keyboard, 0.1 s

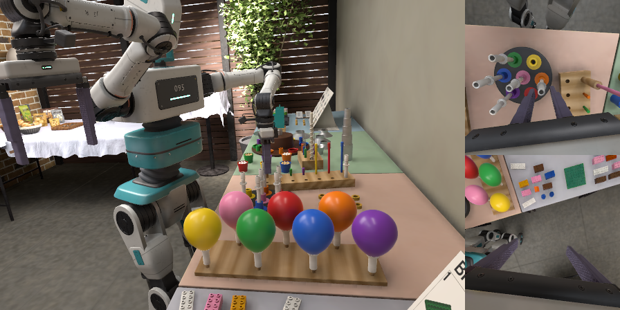R -352 140 610, 0 100 0, -56 0 -83, 128. L 100 418 1178, -1 100 0, -2 0 100, 40. Base. Camera 550, -2 29 96, 100 8 0

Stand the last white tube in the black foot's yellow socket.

L> d21 r3 w4
